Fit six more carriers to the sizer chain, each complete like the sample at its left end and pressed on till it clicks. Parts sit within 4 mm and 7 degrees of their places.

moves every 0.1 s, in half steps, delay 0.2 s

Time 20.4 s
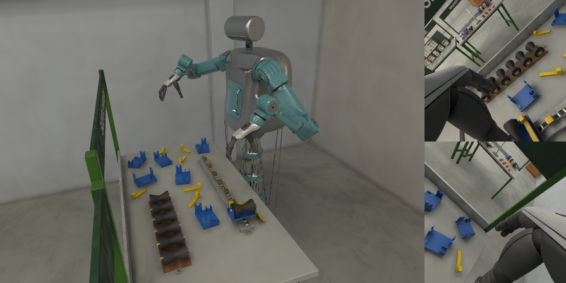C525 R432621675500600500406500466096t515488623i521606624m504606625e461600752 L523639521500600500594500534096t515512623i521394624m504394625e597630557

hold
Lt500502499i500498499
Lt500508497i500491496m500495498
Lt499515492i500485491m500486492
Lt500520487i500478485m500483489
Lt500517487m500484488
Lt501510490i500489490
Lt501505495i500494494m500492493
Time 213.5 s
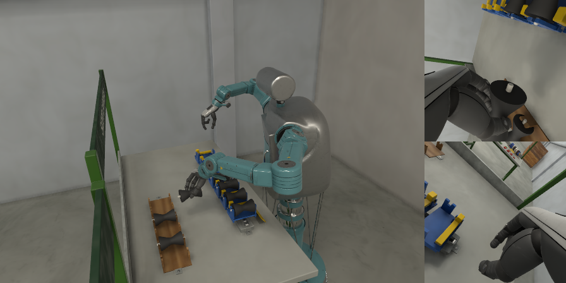C525 R485665661500600500403500476015t515526624i515568626m506543574e561622718 L469677514452586484531499405022t516472624i521436625m504434625e551626452

L525482622
L525486622
L525492622
L522498622e409476588
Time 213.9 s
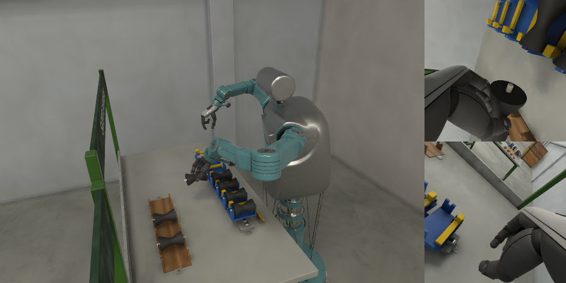C525 R485665661500600500403500476015t515526624i515568626m506543574e561622718 L473673539452586484531499405022t516472624i521436625m504434625e535617461

L522500622e413480603
L524500624e420486610
L525506622e430490620
L524510621e444496625
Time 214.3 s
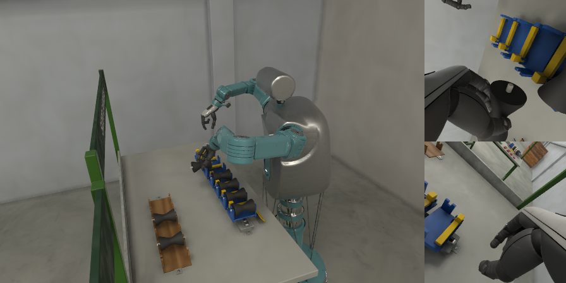C525 R485665661500600500403500476015t515526624i515568626m506543574e561622718 L478672565453586484532499405022t516472624i521436625m504434625e516612479

L525514619e453506626
L523516615e465510623
L520520601i499509498m501508497
L516524581
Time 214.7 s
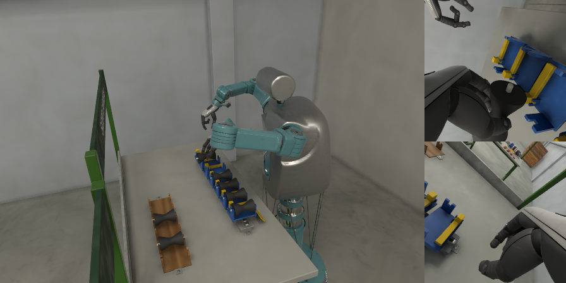C525 R485665661500600500403500476015t515526624i515568626m506543574e561622718 L484675593453587484532499405022t516472624i521436625m504434625e502612512

L510516544
L504506515
hold
hold
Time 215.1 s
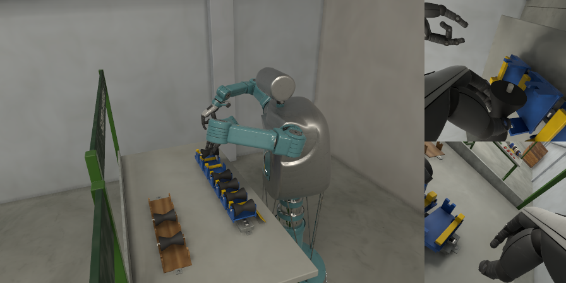C525 R485665661500600500403500476015t515526624i515568626m506543574e561622718 L487678607453587484532499405022t516472624i521436625m504434625e500615523

hold
L501506498500504503500
L501510498498506506500
L498514499
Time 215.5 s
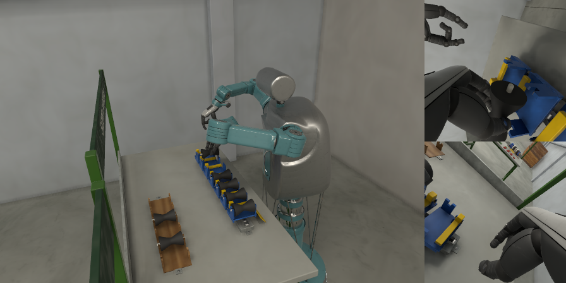C525 R485665661500600500403500476015t515526624i515568626m506543574e561623718 L487679607452587484531500405022t516472624i521436625m505434625e500615524

L500516500
L500524500
L500530500
L500530500
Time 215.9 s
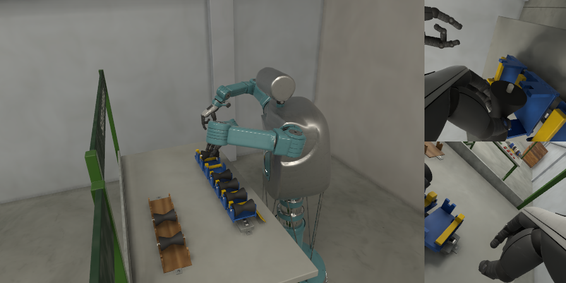C525 R485665661500600500403500476015t515526624i515568626m506543574e561623718 L487682607450585485529500404022t516472624i521436625m505434625e500617524

L500526500
L500520500
L500516500e499508502
L501514498e500502503
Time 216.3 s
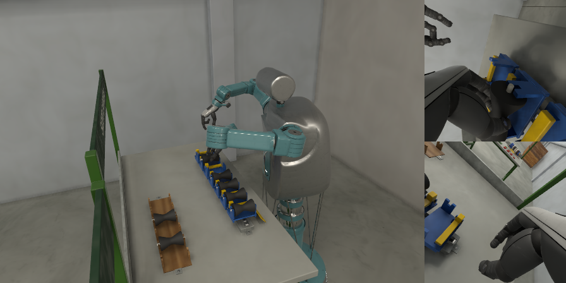C525 R485665661500600500403500476015t515526624i515568626m506543574e561623718 L487688607450585485529500404022t516472624i521436625m505434625e499622525

L500510500
hold
hold
hold
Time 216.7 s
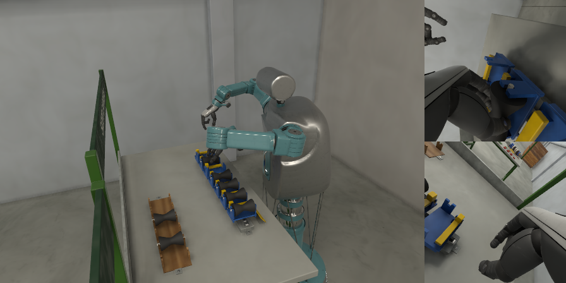C525 R485665661500600500403500476015t515526624i515568626m506543574e561622718 L487690607450585485529500404022t515472624i521436625m505434625e499622525

Lt500492498i500504498m500504498
Lt499500500i500501500m500501500
Lt500501500i500499500m500499500
Lt500501500i500498500m500498500
Lt500502500i500498500m500497500
Lt500502500i500497500m500497500
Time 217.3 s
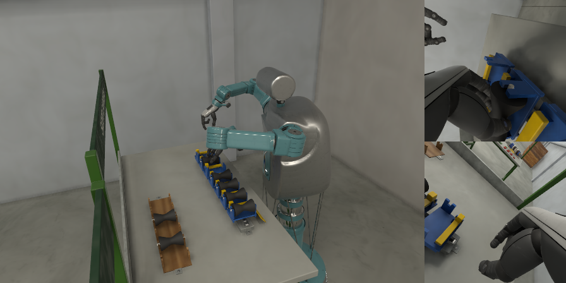C525 R485665661500600500403500476015t515526624i515568626m506543574e561622718 L487690607450585485529500404025t515474625i521435626m504433625e499623525

Lt500505500i500494500m500495500
Lm500497500
Lt500503500
hold
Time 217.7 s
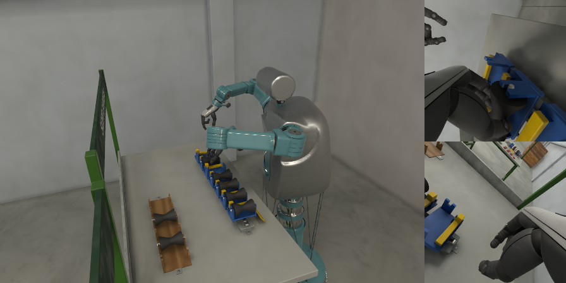C525 R485665661500600500403500476015t515526624i515568626m506543574e561622718 L487690607450585485529500404031t515476625i521432625m504429625e499623525

hold
hold
L500466500
L499434494t500502500i500498500m500498500
L493426468501500498500t500505500i500495500m500495500
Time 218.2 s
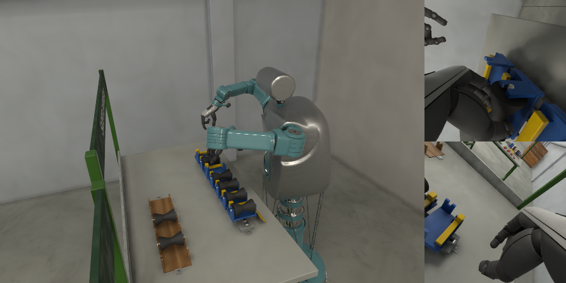C525 R485665661500600500403500476015t515526624i515568626m506543574e561622718 L487688607450585485529500404036t515479625i521428625m504428625e499621525

L484440437502500497500
L474464407502500494500e523470393
L468488391500500493500e531484382
L467502385500498493500e539498378
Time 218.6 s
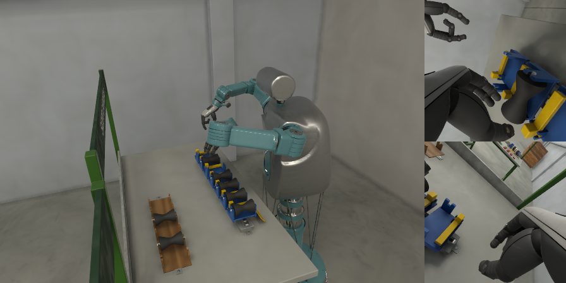C525 R485665661500600500403500476015t515526624i515568626m506543574e561622718 L485676598451586486529501404044t515483625i521424625m504423625e501614516

L468506383502498494500e548510382
L468508383502500494500e558510386
L468512383502500494500e564512398
L468514383501498491500e568510409
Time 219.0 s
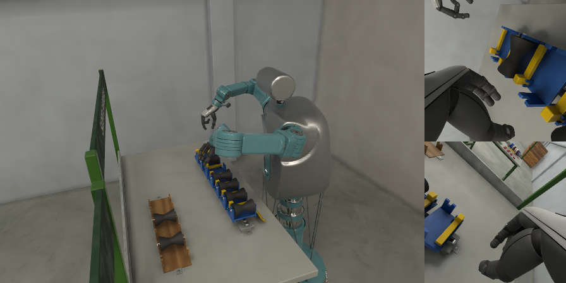C525 R485665661500600500403500476015t515526624i515568626m506543574e561622718 L478676574455588487529500404046t515484625i521423625m504423625e509613491

Re498500499 L468512383501498491500e570510420
L468512383502498494500e572512431
L467516385502498494500
L466512384500500493500
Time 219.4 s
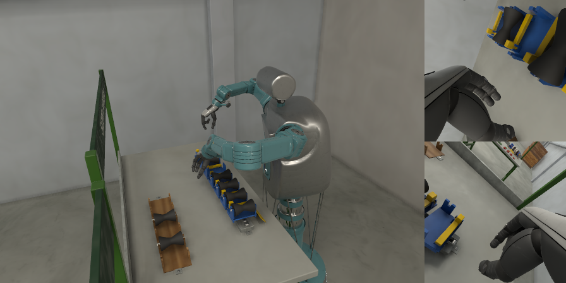C525 R485665661500600500403500476015t515526624i515568626m506543574e561622718 L472679550460591488530500405046t515484625i521423625m504423625e523615471

L468512383500500493500
L468514383500500493500
L468516383500500493500
L468514383502500494500
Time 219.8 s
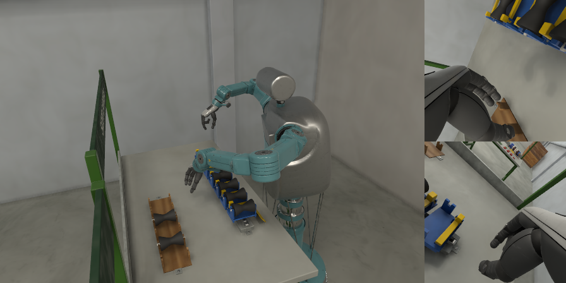C525 R485665661500600500403500476015t515526624i515568626m506543574e561623718 L464682523465593489531500405046t515484625i521423625m504423625e538622458

L467512385502500494500e517516490
L467514385500500493500e504508498
L469514386499500494500
L469514386501498496500
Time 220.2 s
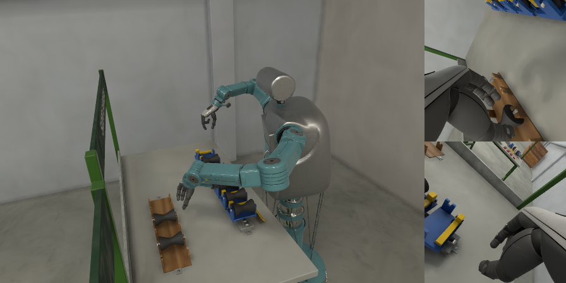C525 R485665661500600500403500476015t515526624i515568626m506543574e561622718 L458685498470595491531501405046t515484625i521423625m504423625e542626456

L469512389502498494500
L472512403
L477510422501500496500
L487506453
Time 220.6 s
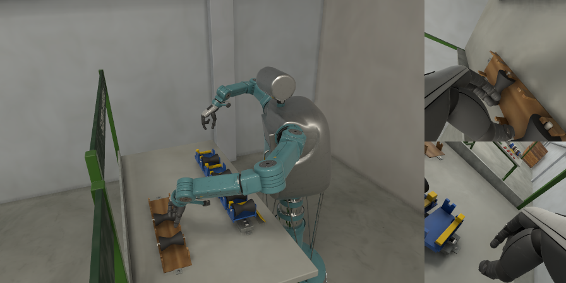C525 R485665661500600500403500476015t515526624i515568626m506543574e561622718 L452687478474596492532501405046t515484625i521423625m504423625e540628457

L496500482
hold
hold
hold
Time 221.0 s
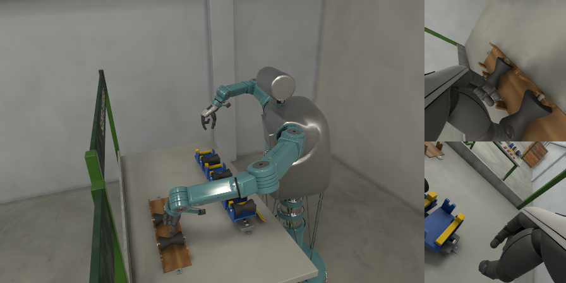C525 R485665661500600500403500476015t515526624i515568626m506543574e561622718 L450688470475597493531501405046t515484625i521423625m504423625e535630459

L498530499e495500504
L498558499498500499500t500495500i500503500m500503500e490514507
L498562499t500493500i500505500m500505500e490522507
L500550500i500505500e491520506
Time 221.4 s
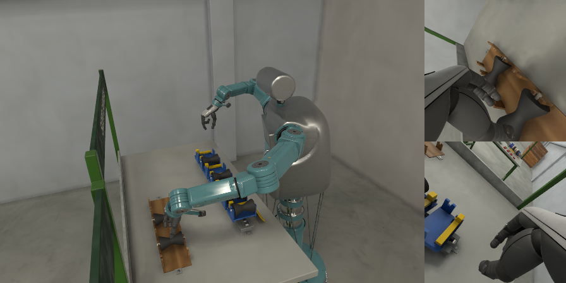C525 R485665661500600500403500476015t515526624i515568626m506543574e561622718 L450692470475597492532500405046t515484625i521423625m504423625e535630459

L500538500t500495500i500505500m500505500
L502530501t500495500i500505500m500505500
L500516500i500505500m500505500
Lt500495500i500505500m500505500
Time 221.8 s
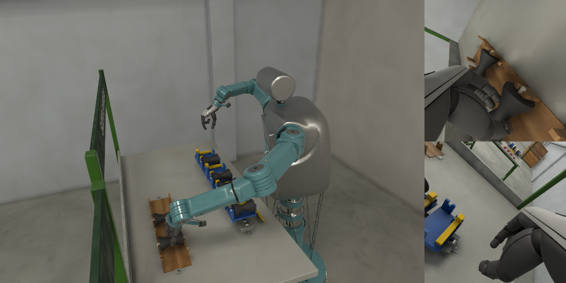C525 R485665661500600500403500476015t515526624i515568626m506543574e561622718 L450702470476597492532500405033t515476625i521429625m504429625e533634461

Lt500495500i500505500m500502500
Lt500499500i500505500m499500500
L500500500t500497499i500502499m500502499
Lt501491497i500505498m500504498
Lt501484495i500508497m500506498
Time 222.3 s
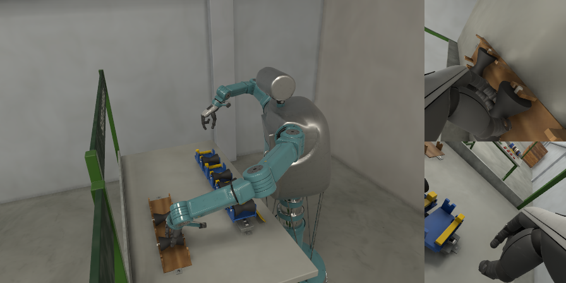C525 R485665661500600500403500476015t515526624i515568626m506543574e561622718 L450703470476597492531500405026t515474625i521435626m504432626e532635461

Lt501488497i500506499m500505499
hold
L500480500
L500444503i499507498
L508422523
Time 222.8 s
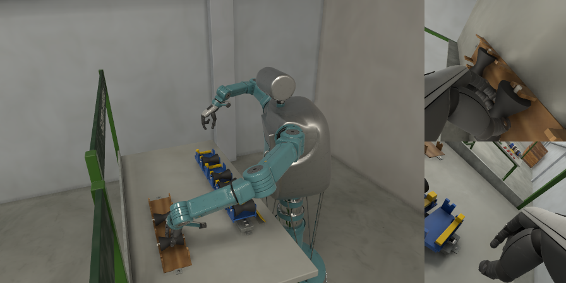C525 R485665661500600500403500476015t515526624i515568626m506543574e561622718 L450704470476597492532500405023t515472624i521435625m504432626e532635461

L522424558t500488497m500505498
L534440589t500487497i500508498e544468477
L540456608t501485496i500509497m500506498e537472483
L543466618t501484496e528480488
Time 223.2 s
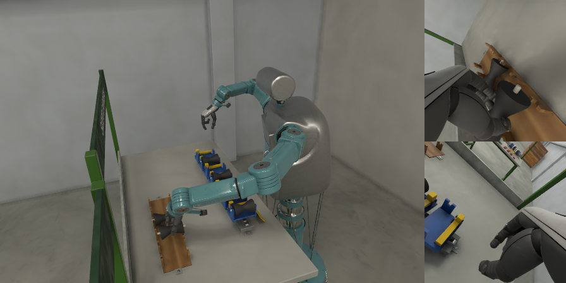C525 R485665661500600500403500476015t515526624i515568626m506543574e561622718 L452691475476597492532500405023t515472624i520435625m504433626e537629458

L545470619e517482493
L545470619e506482499
L545470619e495480506
L545468619e483474513
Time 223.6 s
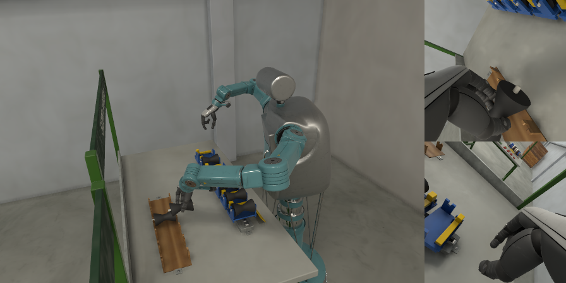C525 R485665661500600500403500476015t515526624i515568626m506543574e561622718 L461683499475596491532499405023t515472624i521435625m504433625e543625455

L545470619e475468517
L545472619e465466524
L545472619e454462536
L546478620e448456544
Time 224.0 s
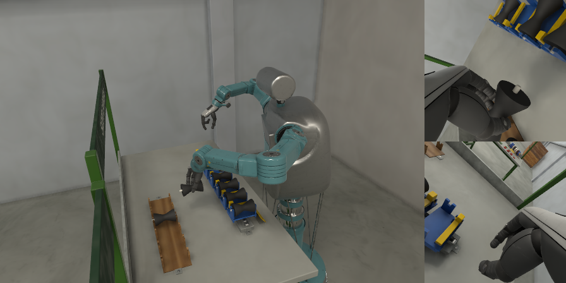C525 R485665661500600500403500476015t515526624i515568626m506543574e561622718 L471676526475596491532499405023t515472624i521435625m504433625e538617459

L546490620e441456554
L545498622e435458566
L545500622e430462583
L545502619
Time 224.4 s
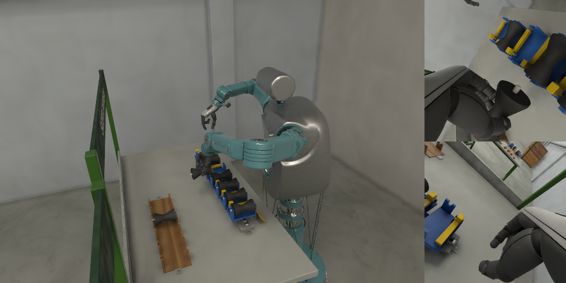C525 R485665661500600500403500476015t515526624i515568626m506543574e561622718 L479672548475596491531499405023t515472624i521435625m504433625e530610467

L545502619
L540516605
L531534584
L520536554e465518559
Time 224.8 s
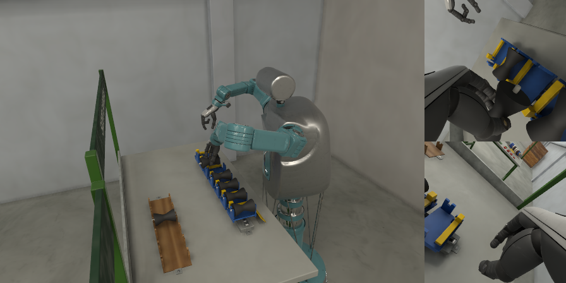C525 R485665661500600500403500476015t515526624i515568626m506543574e561622718 L490673576475596491531499405023t515472624i521435625m504433625e512604490

L511520523
hold
L501500498
Lt500485496
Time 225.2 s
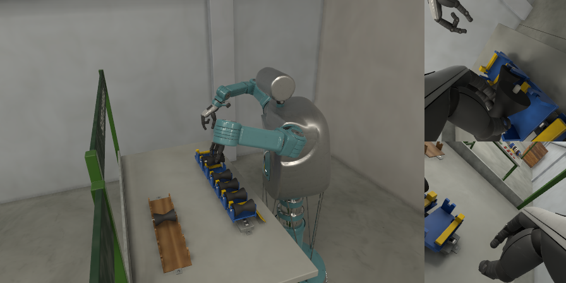C525 R485665661500600500403500476015t515526624i515568626m506543574e561623718 L494678586476597491532500405023t515472624i521435625m504433625e508606498

L500502500
L500506497499502504500
L501510496498504506500
L501514498
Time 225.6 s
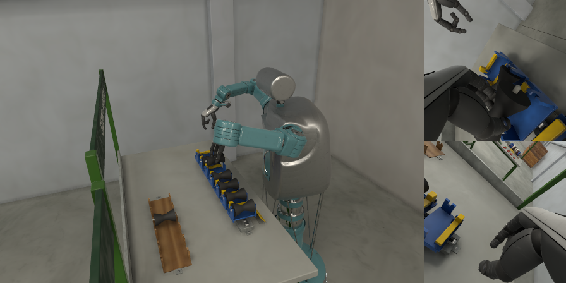C525 R485665661500600500403500476015t515526624i515568626m506543574e561623718 L494679586475597492532500405023t515472624i521435625m504433625e508606498

L500516500499500502500
L500524500
L500530500
L500530500
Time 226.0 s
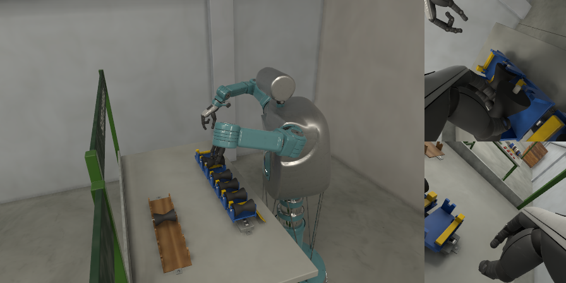C525 R485665661500600500403500476015t515526624i515568626m506543574e561623718 L494682585473596491530500405023t515472624i521435625m504433625e507608498

L500526500
L500520500
L500516500
L501514498
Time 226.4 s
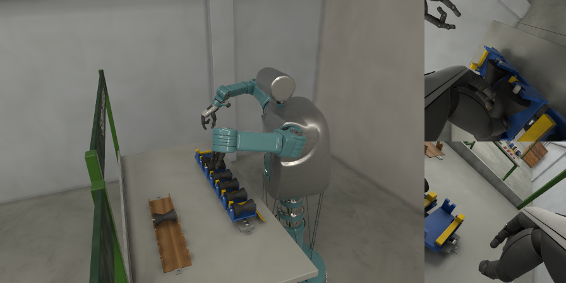C525 R485665661500600500403500476015t515526624i515568626m506543574e561623718 L494688585473596491530500405023t515472624i521435625m504433625e505614499

L501510498
hold
L500502500
hold
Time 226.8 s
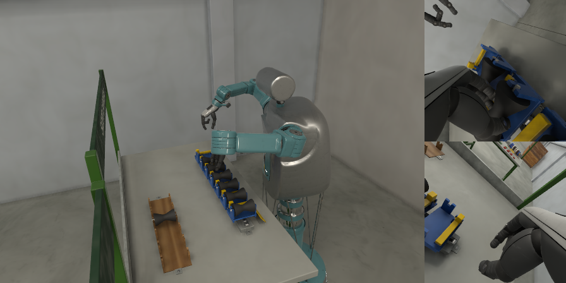C525 R485665661500600500403500476015t515526624i515568626m506543574e561623718 L494690585473596491530500405023t515471624i521435625m504432626e504616499

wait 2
Lt500493498i500505499m500503499
Lt500499500i500501500m500501500
Lt500501500i500499500m500499500
Lt500502500i500498500m500498500
Lt500502500i500498500m500498500
Lt500503500i500497500m500497500
Lt500505500i500495500m500496500
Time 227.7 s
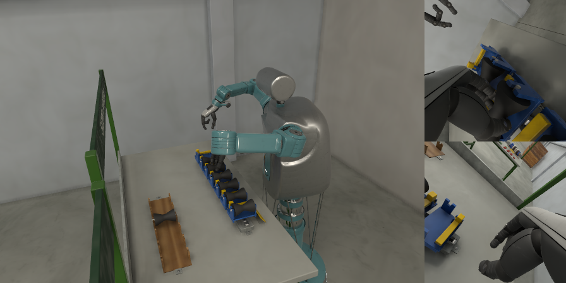C525 R485665661500600500403500476015t515526624i515568626m506543574e561623718 L494690585473596491530500405027t515473625i521433625m504430626e504616499

Li500496500
Lm500499500
hold
hold
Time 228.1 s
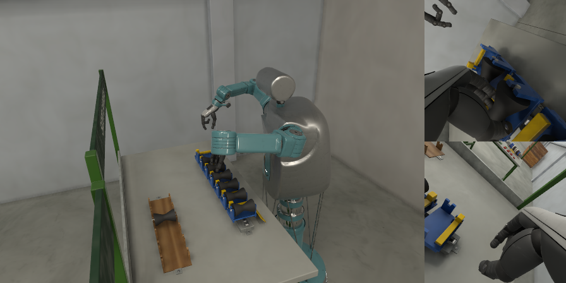C525 R485665661500600500403500476015t515526624i515568626m506543574e561623718 L494690585473596491530500405036t515478624i521428625m504427626e504616499

hold
R501500530 L500464500e510462497
R500500562 L496430495t500502500i500498500m500499500
R502498586 L478424469t500505500i500495500m500495500
R502500590 L457446437
R500500582 L439472411
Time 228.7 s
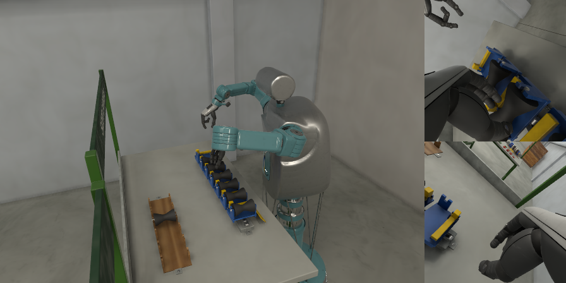C525 R485665667500600500403500476015t515526624i515568626m506543574e565625719 L493683585472596491530500405036t515479624i521428625m504427626e506610498

R501500570 L431492401
R501500543 L427506396500498497500
R500500517 L427514396e542514442
L427520396
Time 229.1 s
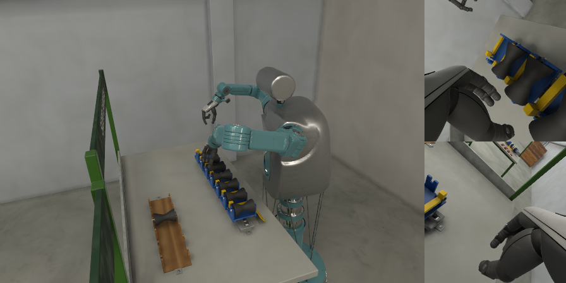C525 R485665685500600500403500476015t515526624i515568626m506543574e573633720 L480676566473596491530500405046t515483624i521423625m504422626e519607479

L426520397500500500500
L428522398
L429524397
L429524397
